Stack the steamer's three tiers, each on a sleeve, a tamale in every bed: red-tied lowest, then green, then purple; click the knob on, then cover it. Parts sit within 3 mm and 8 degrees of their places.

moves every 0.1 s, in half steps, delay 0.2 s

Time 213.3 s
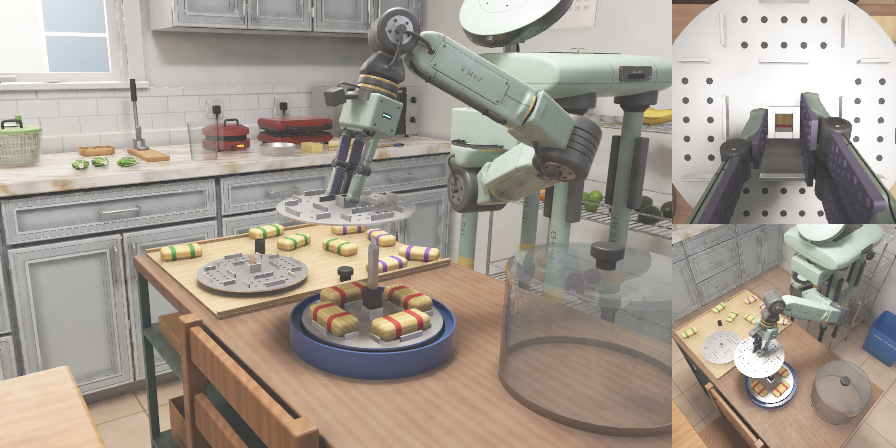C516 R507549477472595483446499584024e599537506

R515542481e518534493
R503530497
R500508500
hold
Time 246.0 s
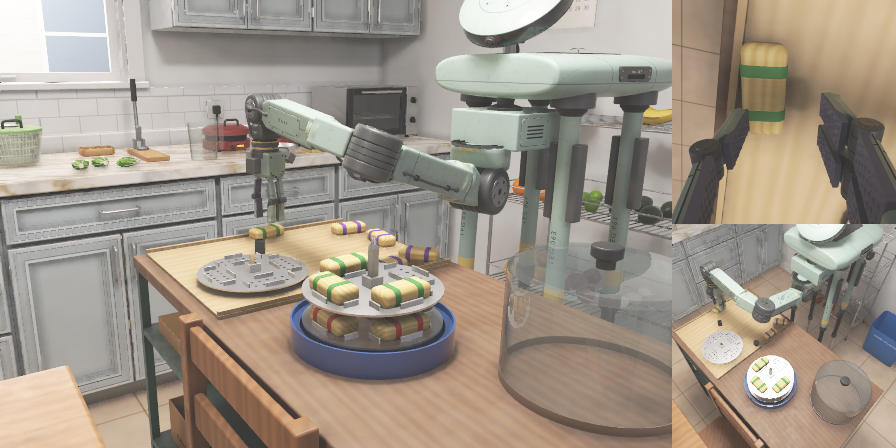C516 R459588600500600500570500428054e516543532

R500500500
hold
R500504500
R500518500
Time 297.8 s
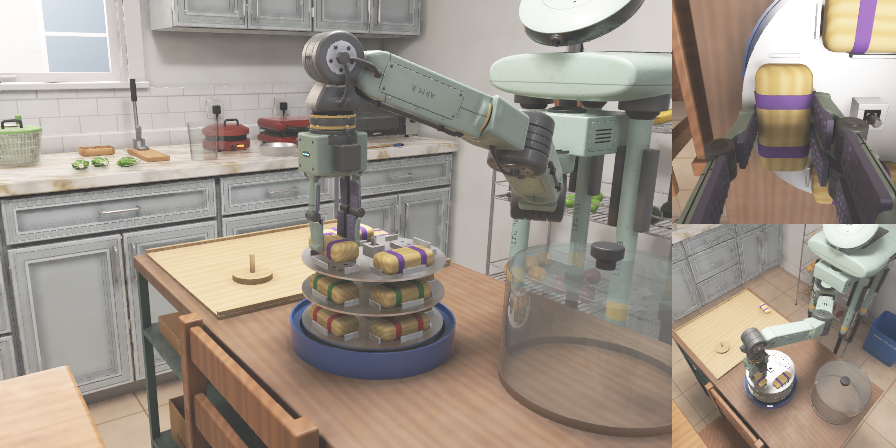C516 R499563457500600500584499554040e575533494

R500504500500500500510
R500500500499500501508
hold
R500500500500500500500
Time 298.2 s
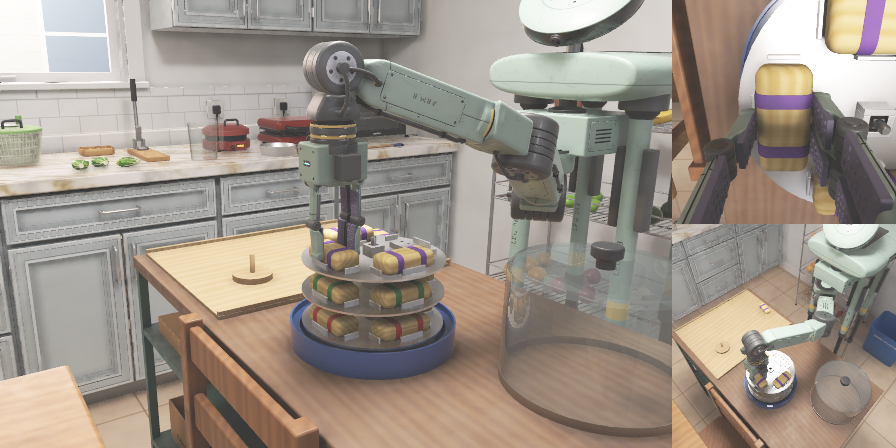C516 R499565457500600500584500554041e576534492

hold
hold
hold
R501474501
R501448507
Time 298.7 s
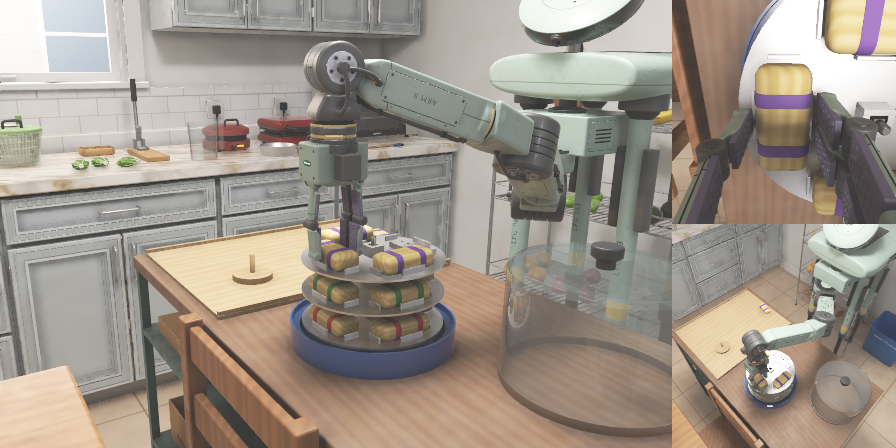C516 R499565457500600500584500554048e577534492

R506434531
R511438558500502500506
R518470582500504500500
R521504599500504500500
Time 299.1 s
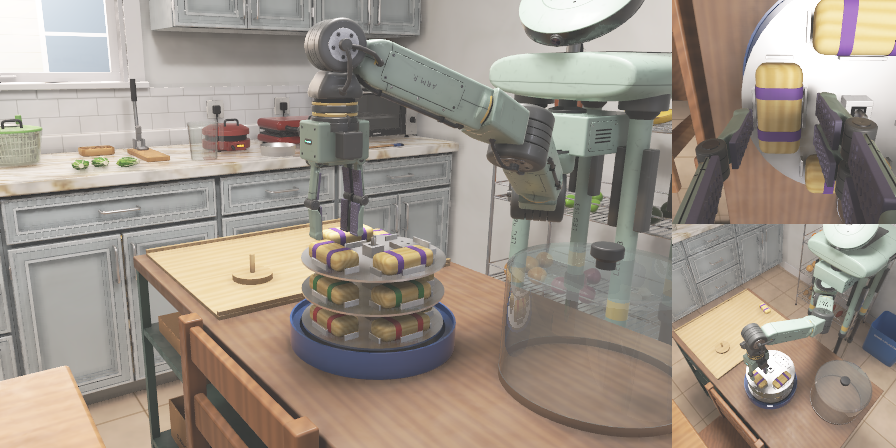C516 R500556460500600500584500554048e575530495

R522524606
R522528606501504499500
R522530606
R522530606503504500500
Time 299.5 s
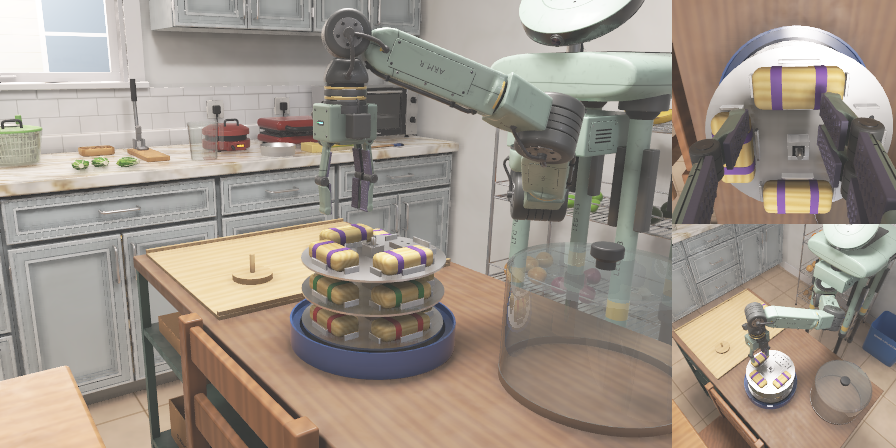C516 R504554480500600499585501552054e587527492

R521528604503504500500
R521530607
R522530606503502500500
R522530606503504500500e496508496
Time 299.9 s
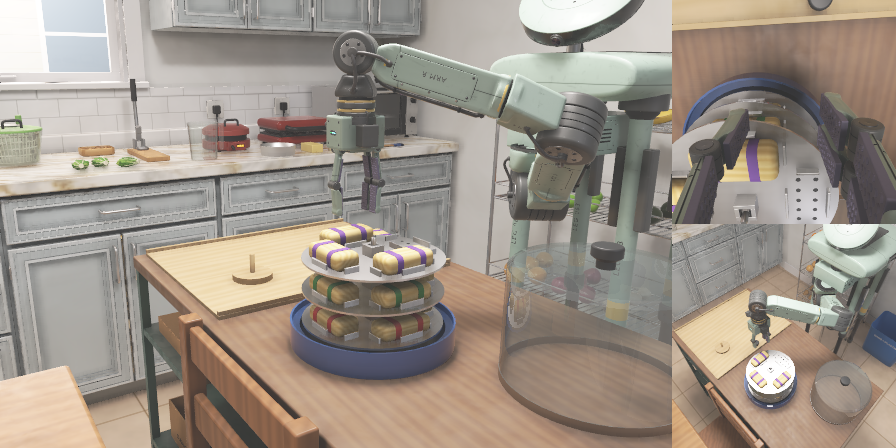C516 R509560502500600499587501549054e594527491

R521530607e482520493
R521530604501504499500e476514499
R522530606501504499500e473506505
R522528609503504500500e458520500
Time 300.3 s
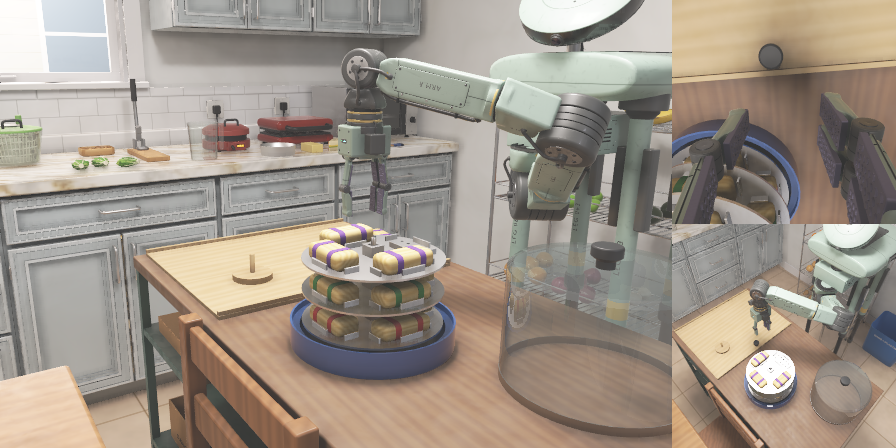C516 R513566525499600499588501548054e593528490

R521528607503504500500e449518503
R519528603501504499500e449506512
R522528606501504499500e437516516
R521530607e431514522
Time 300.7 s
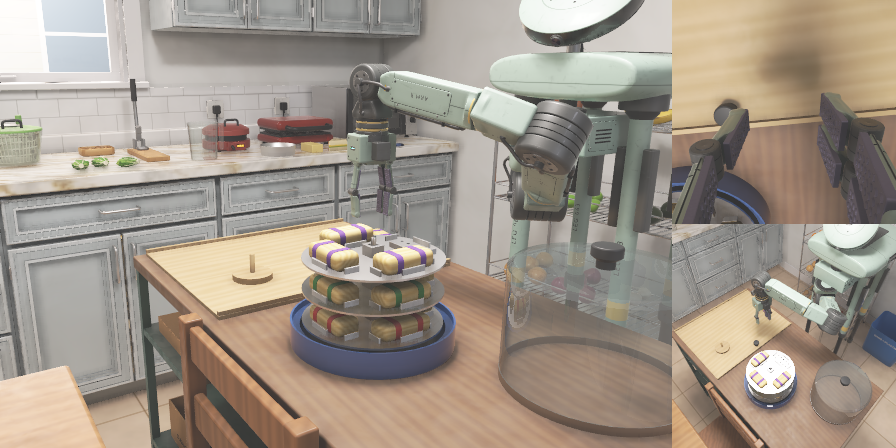C516 R518573548500600499589501545054e585531491

R521530604503504500500e432506529
R521528604e421516535
R521528604501504499500e420512542
R518530596e423514547
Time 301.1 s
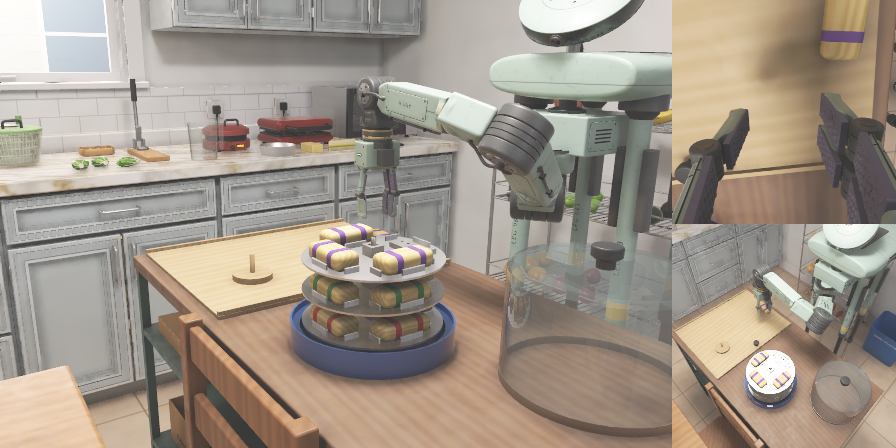C516 R523579571500600499591500542054e571532496

R513534566501502501500e438530532
R507538535e461534515
R503526511
hold
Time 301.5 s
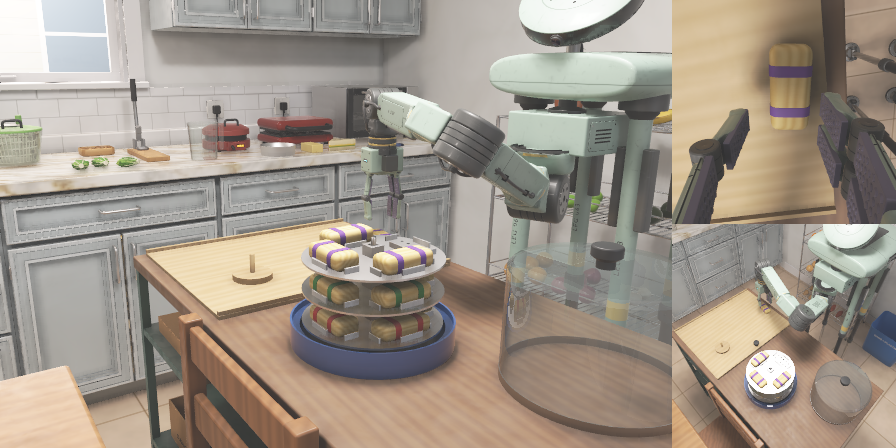C516 R527586590500600499591500541054e555536505

R500500500
hold
hold
hold
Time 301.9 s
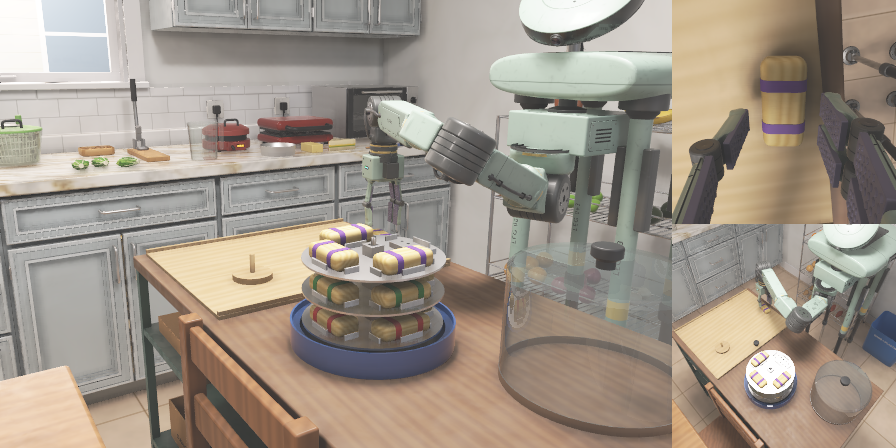C516 R527589592500600500591500541054e553538506

R499518501
R499536501
R500542500
R500534500
R500520500
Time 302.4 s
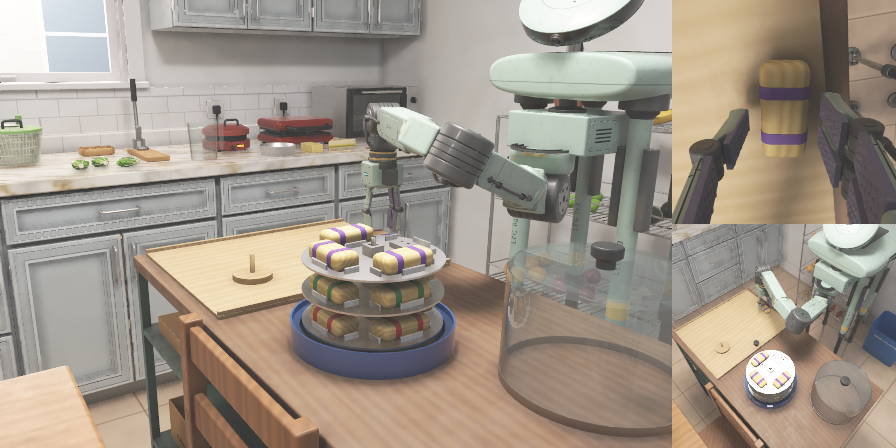C516 R527594592500600500591500541054e553540505

hold
hold
R500498500500500500482
R500500500
hold
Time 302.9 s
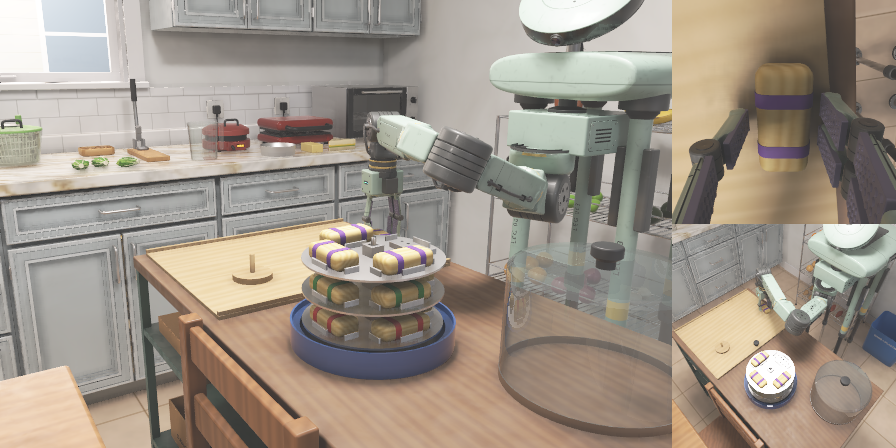C516 R527598592500600500591500541054e552542505

hold
hold
hold
hold
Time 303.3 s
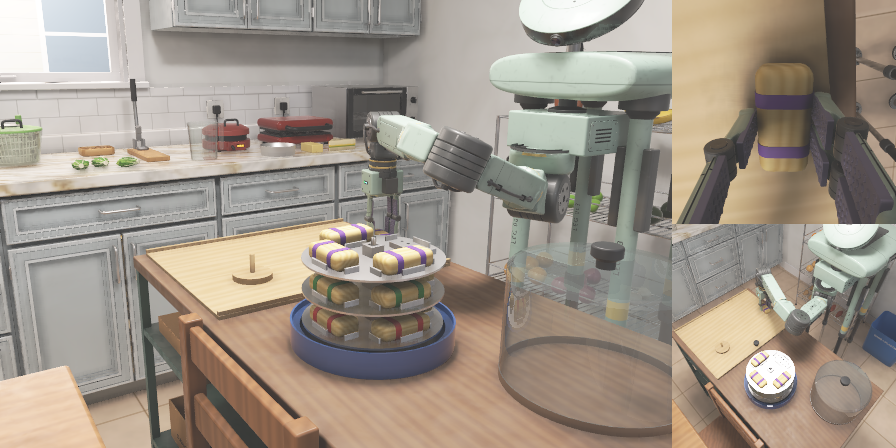C516 R527598592500600500591500541040e552542505

R500500500500500500495
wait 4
R499478499
R500456494
R501444476500498500500
R501442453
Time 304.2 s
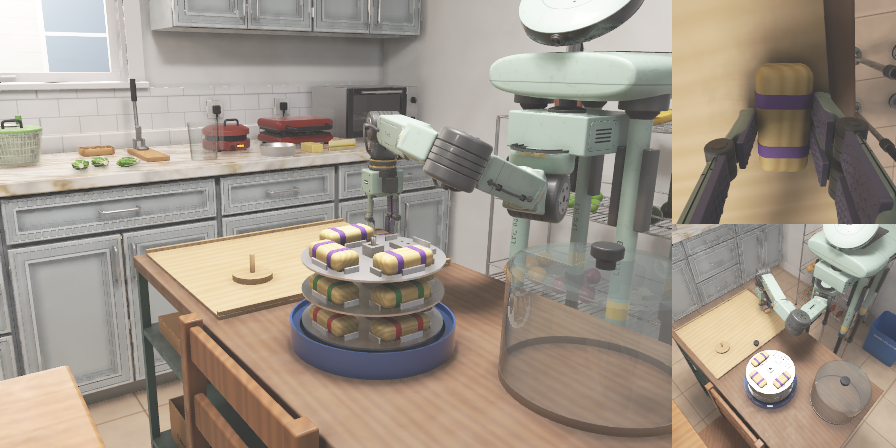C516 R527596592500600500591500541040e552541505

R501452425499498499500
R502462407499496499500
R502468401
R502468398500496500500
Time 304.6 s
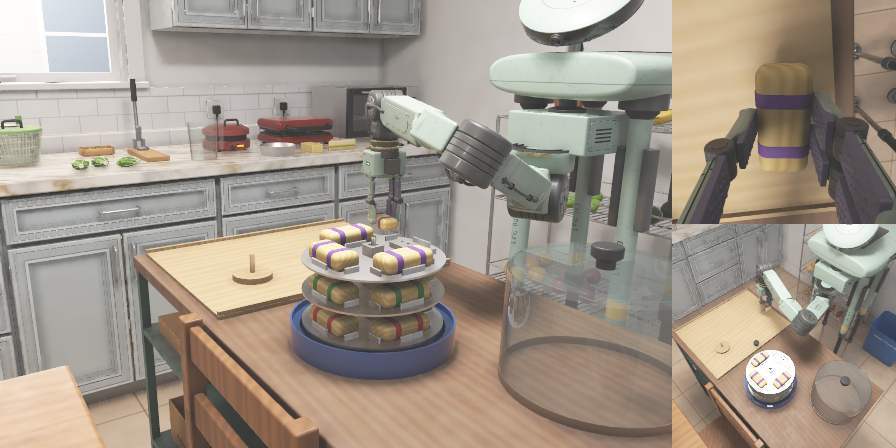C516 R527584582500600500591500542040e560539499

R502470398499496499500e587494462
R502470398499496499500e587486471
R502468401497496500500e583484478
R502468401499496501500e579482485
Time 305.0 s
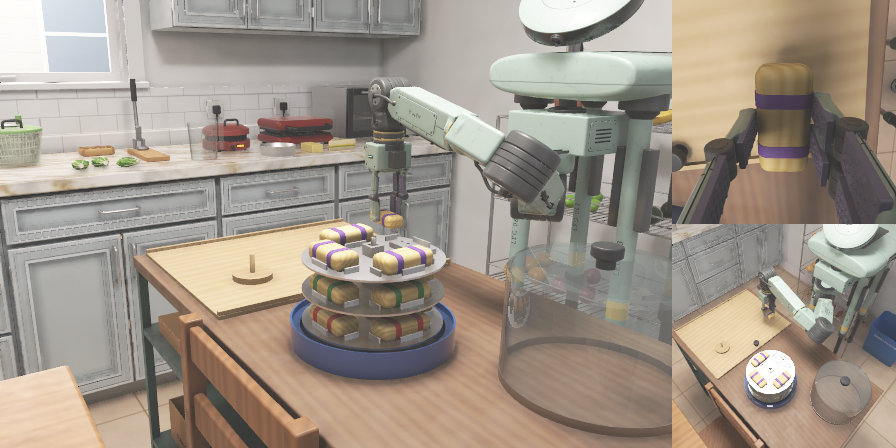C516 R527578563500600501590500544040e578541489

R502470401499496499500e572486489
R500470400499496499500e569476498
R499468398500496500500e562480499
R502466398499496501500
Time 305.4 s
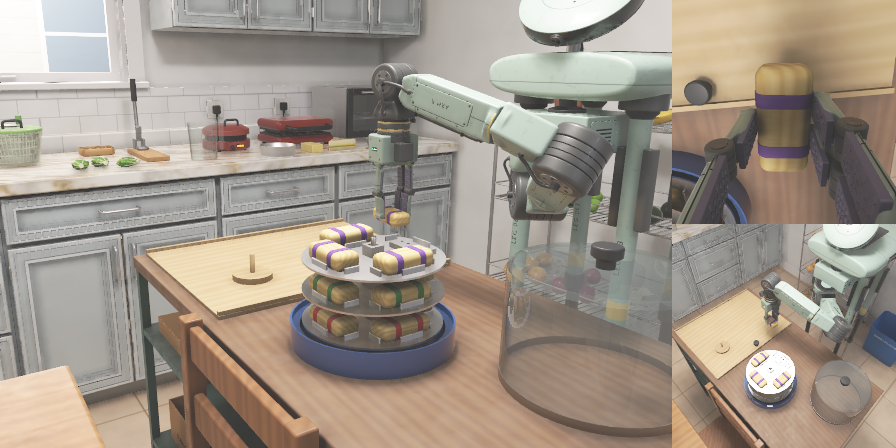C516 R528571539500600501588500547040e595538485

R503470400497496500500e542490502
R502470398497496500500e541476509
R500468400497496500500e528480508
R500468402499496501500
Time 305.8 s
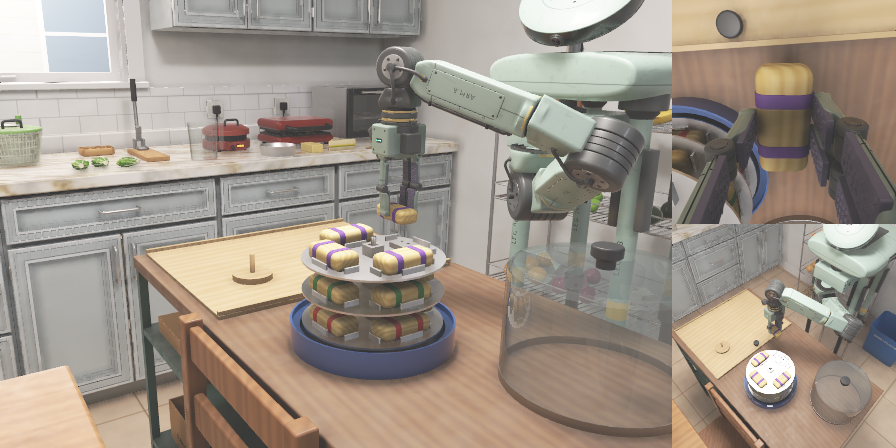C516 R528564517500600501587499549040e606536485

R500470402500496500500
R500470397499496499500
R500478402497496500500
R500490411497496500500e504478510
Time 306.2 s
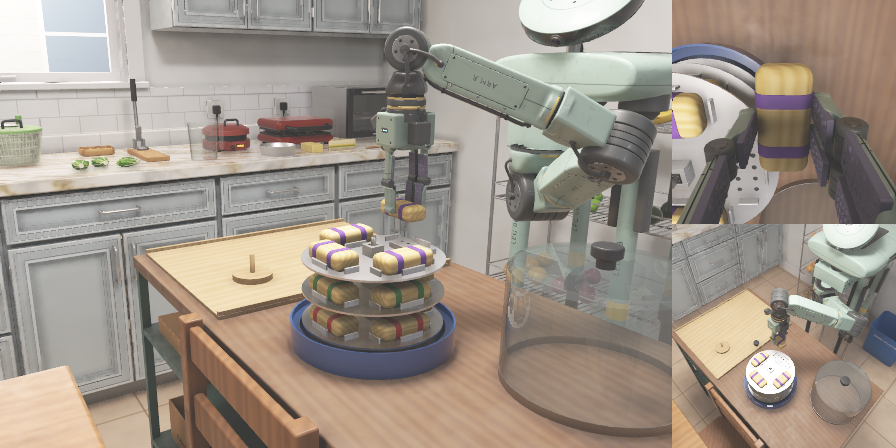C516 R529557496500600501586499552040e610534486

R499514438e511482508
R500530475
R499528493
hold
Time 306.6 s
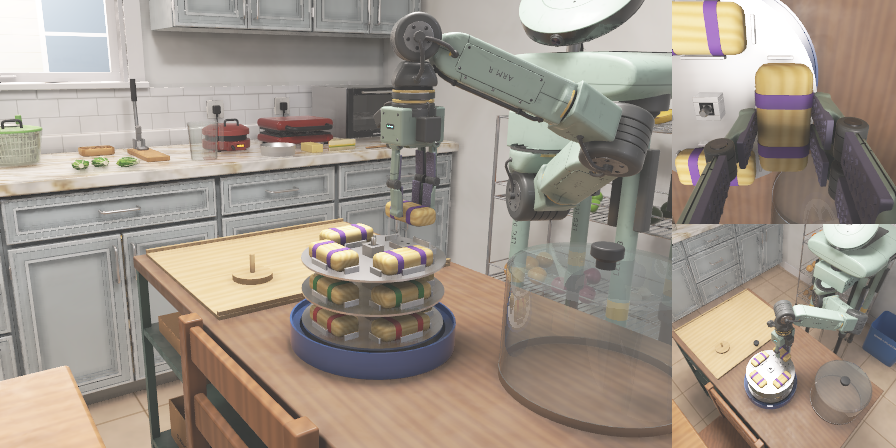C516 R529555477501600501584499554040e611531487

hold
hold
hold
hold
R499500501
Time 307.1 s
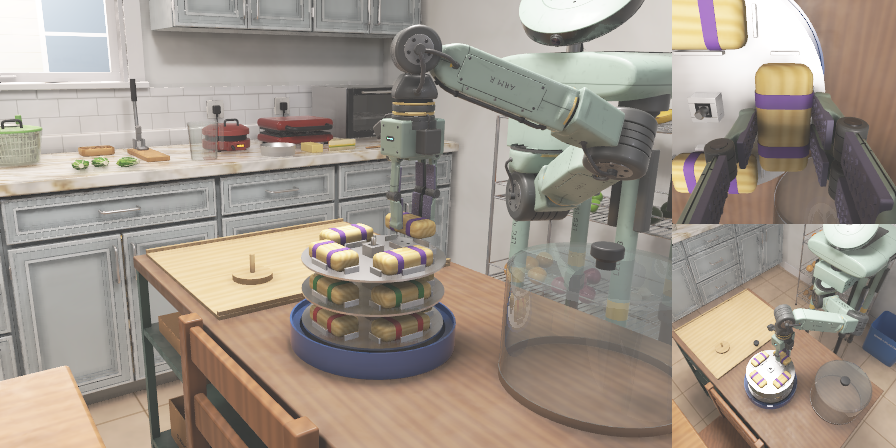C516 R529559476500600500584500554040e612532486

hold
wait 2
R500512500
R501524499500498500500
R501528499
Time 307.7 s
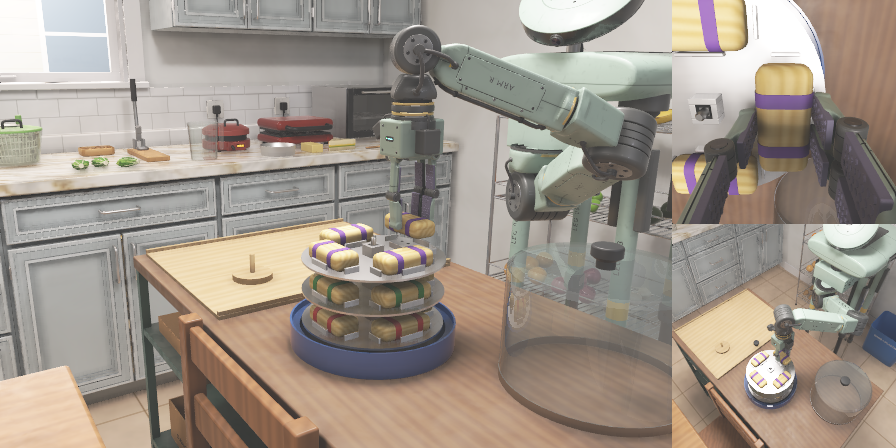C516 R529559477500600500584500554040e611532486

R500524500
hold
R500504500500500500510
R500500500500500500508
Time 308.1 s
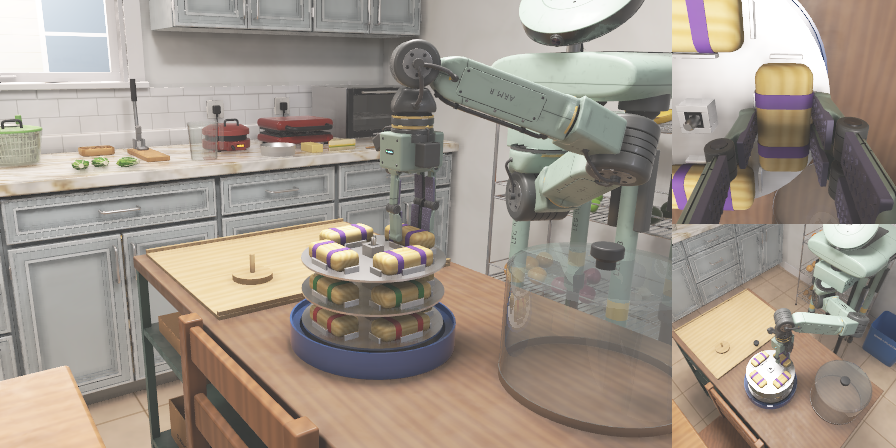C516 R529564476500600500584500555040e613535485

hold
hold
hold
hold
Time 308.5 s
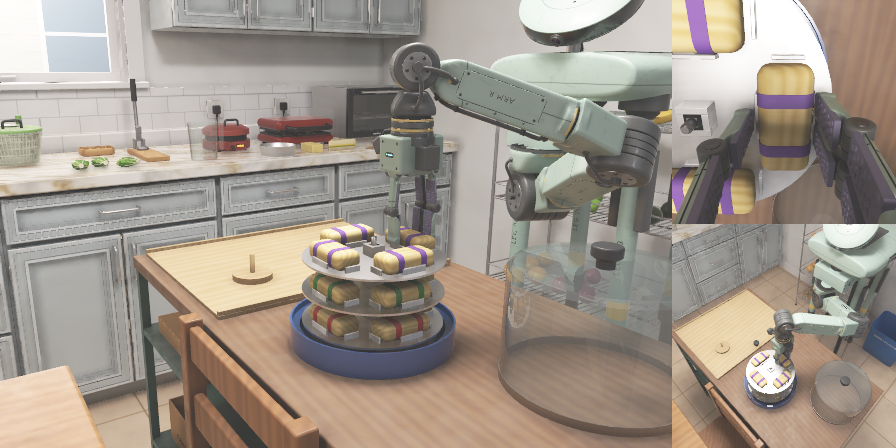C516 R529565476501600500584500555047e613535485

hold
R500478503
R496458510
R482460538500498500500
R468478570500494500496
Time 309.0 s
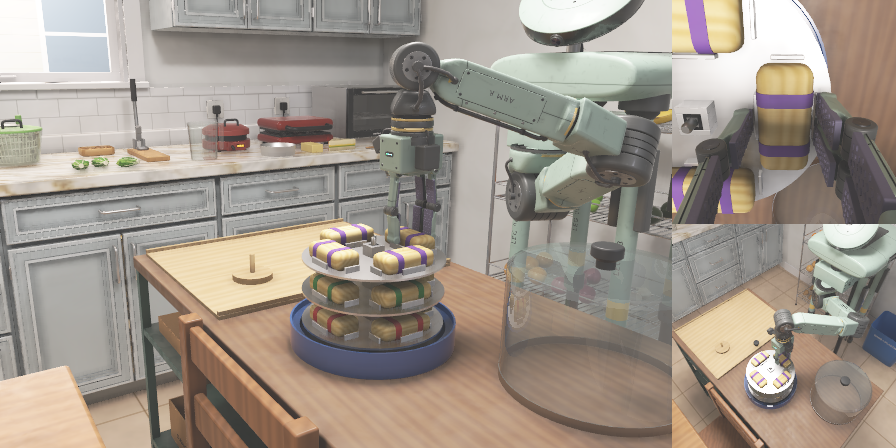C516 R529563476501600500584500555048e612534485

R457492590500492500500
R454500595500492500500
R454502595500492500500
R453504597501492501500
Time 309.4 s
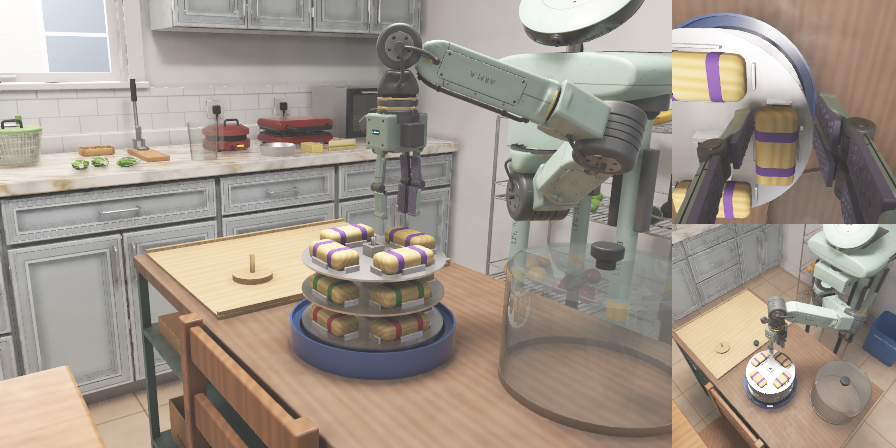C516 R523557489500600500582500558044e607529488

R454506595501494501500
R457514592501494501500
R461532582500494500500e445514505
R467550571500494500500e448530496
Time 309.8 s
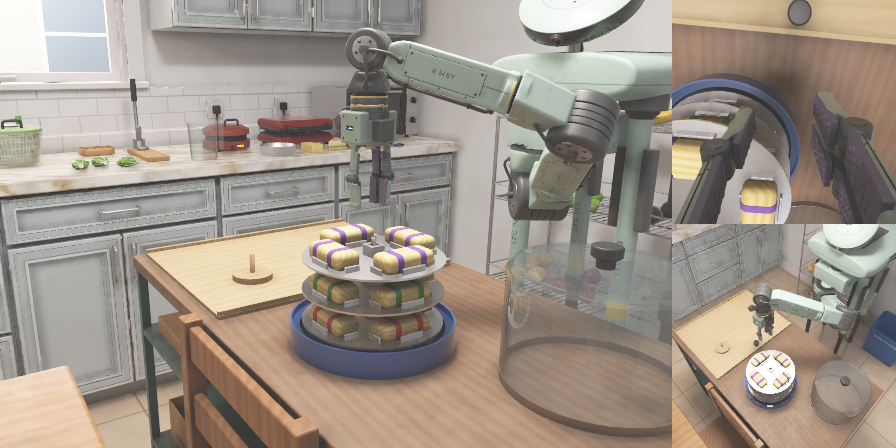C516 R513558510500600500579500562044e596526491

R475570551501496501500
R486580531501498501500
R494584514
R497582506
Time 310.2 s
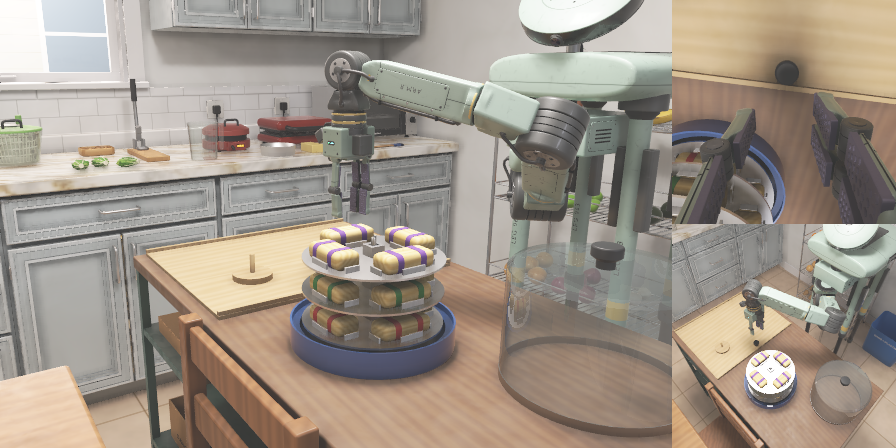C516 R506569525500600499576500565044e586530491

R500570500
R500552500
R500528500
hold
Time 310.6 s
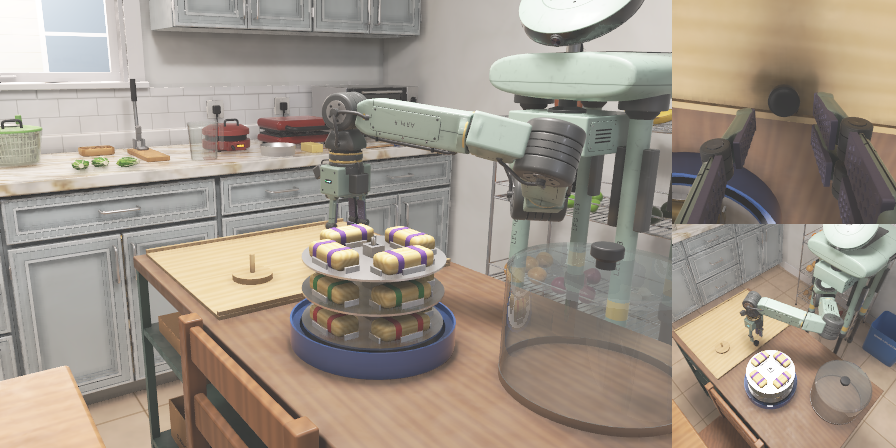C516 R505586527500600500576500565044e585537488

hold
R500500500
hold
R500510500
R500526500
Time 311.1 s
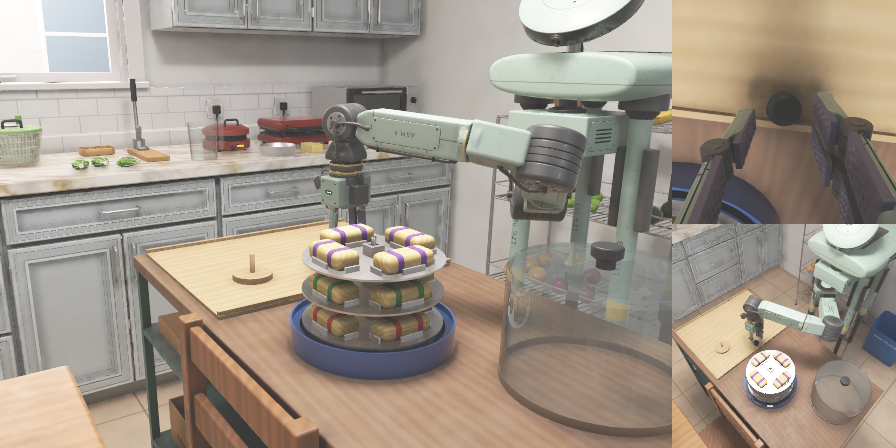C516 R505589527500600500576500565044e585538487

R500536500
R501536499
R501526499
hold
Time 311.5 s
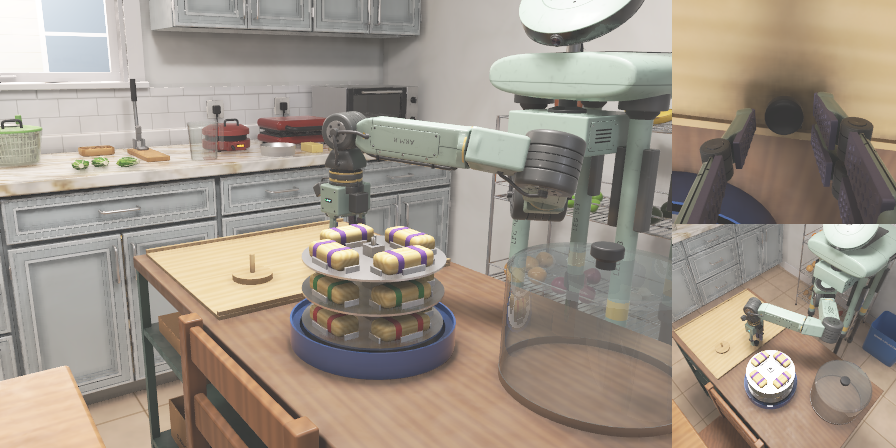C516 R505594527500600500576500565044e585541487

hold
R500500500500498500477
R500500500
R500500500500500500500
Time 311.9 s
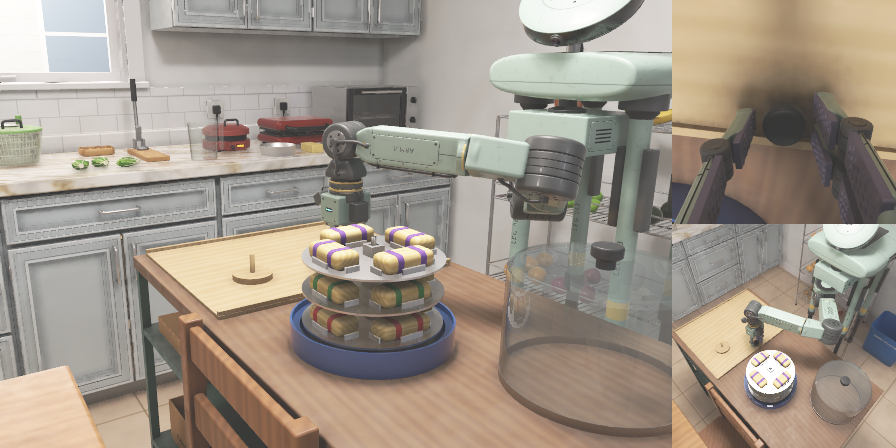C516 R505598527500600500576500565044e585542486

hold
hold
hold
hold
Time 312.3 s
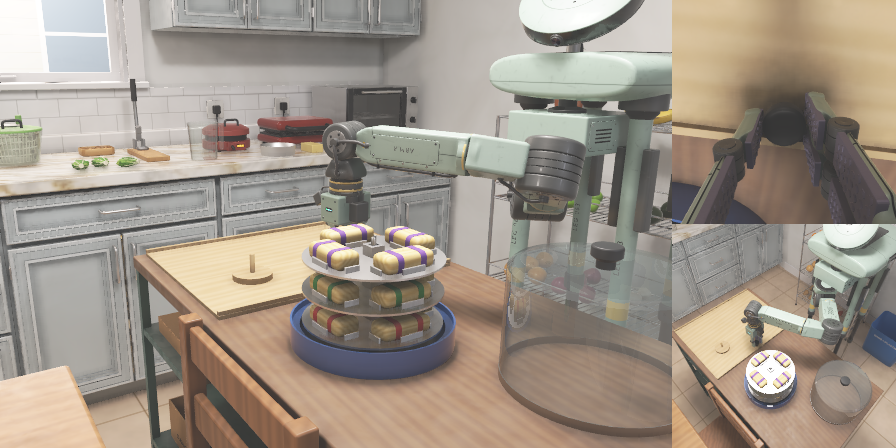C516 R505598527500600500575500566031e585542486

hold
hold
hold
R500476500
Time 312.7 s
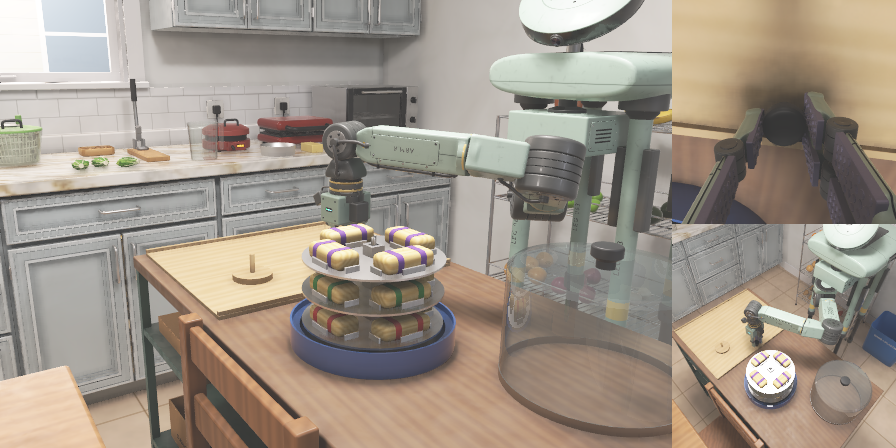C516 R505598527500600500575500566030e585542486

R500448500
R500420500
R500408500
R501402493
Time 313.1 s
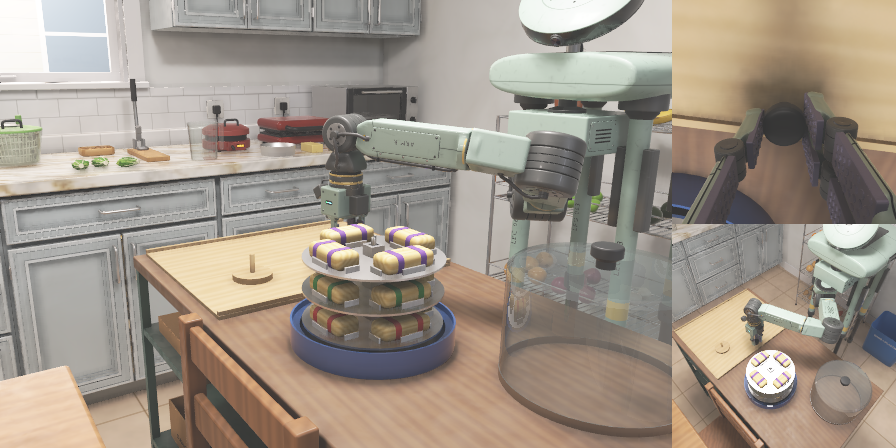C516 R505594527500600500575500566030e585540487

R503402483
R507410465
R509420445
R515436425500498500500
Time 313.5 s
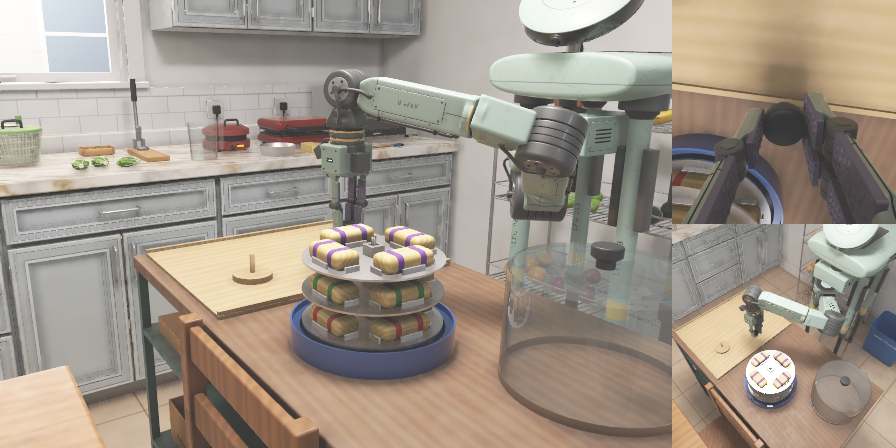C516 R505572526500600500575500566030e586531490

R517454411
R519468401499498499500
R519474395
R519478398499498499500
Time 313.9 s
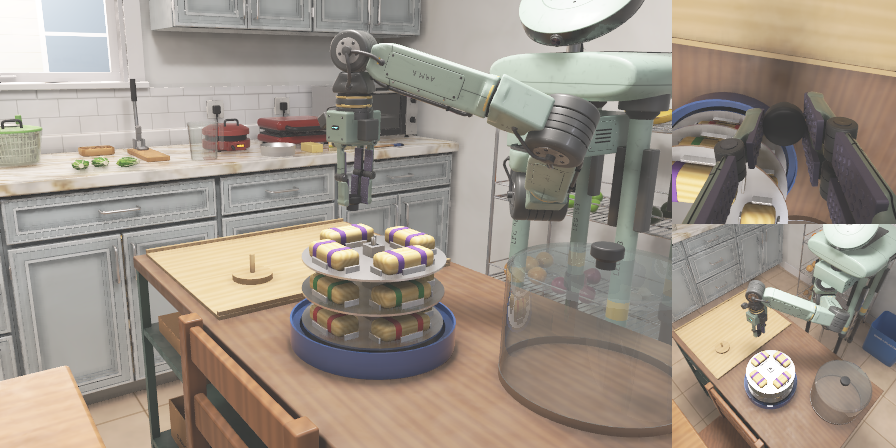C516 R508557511499600501575500566030e591528491

R519480398
R519480398497498500500
R519480398
R519486398499498501500
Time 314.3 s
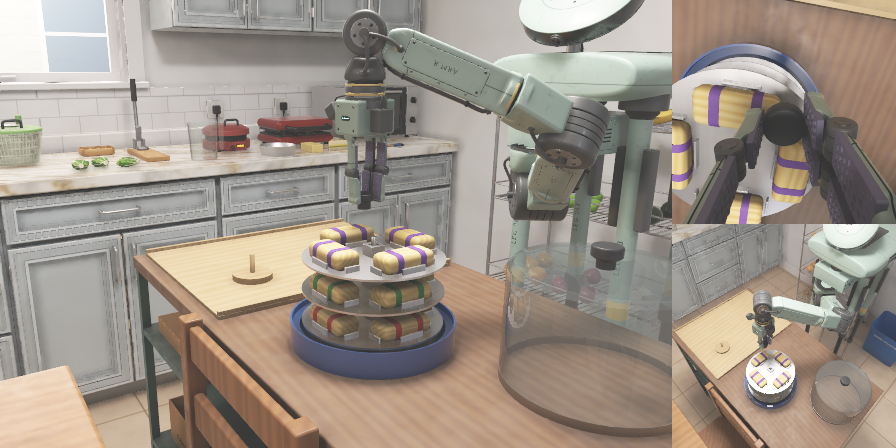C516 R512552489500600501574499567030e594528490

R517498408
R511520440
R504536473
R500530492
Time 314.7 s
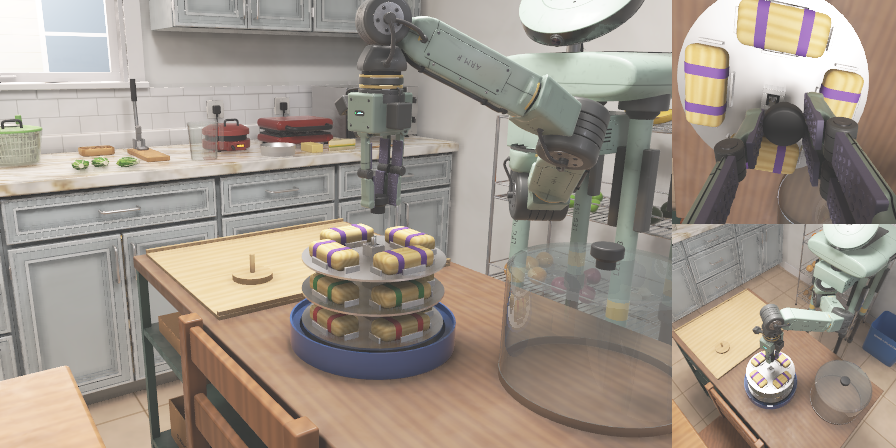C516 R516549467499600501573500568030e594529490

hold
hold
hold
R492506511
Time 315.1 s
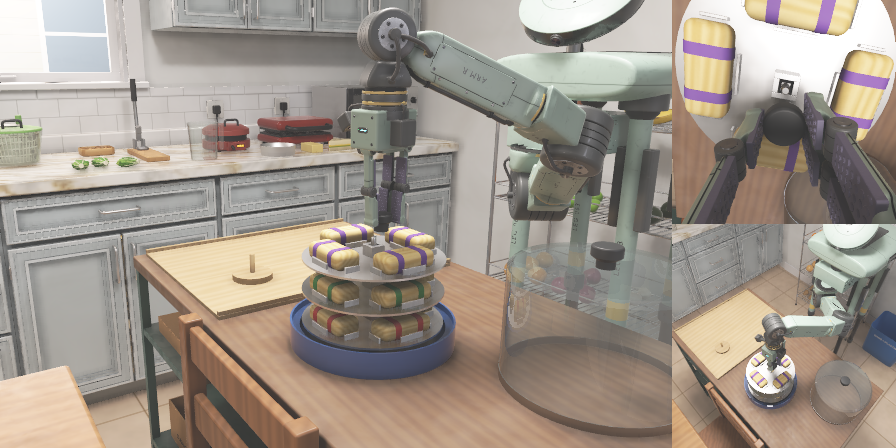C516 R517554464500600500573500568030e595531488

R485512519
R486516517
R493518507
R499518501
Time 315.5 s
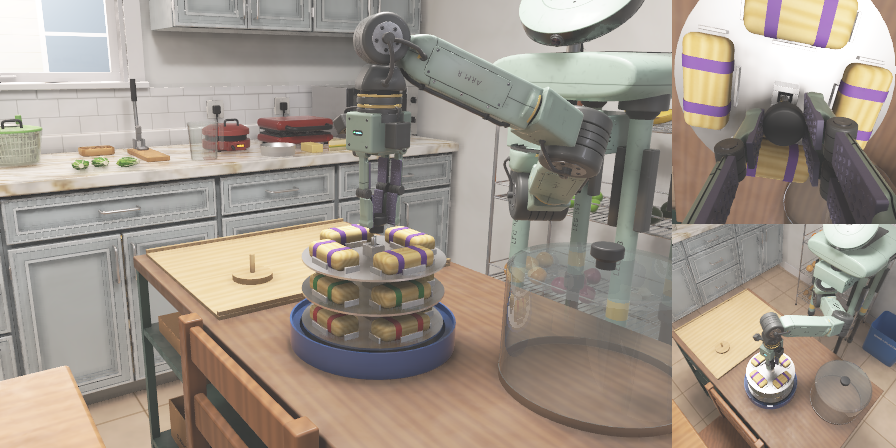C516 R515556466500600500573500568030e595532488

R500516500
R500510500
hold
hold
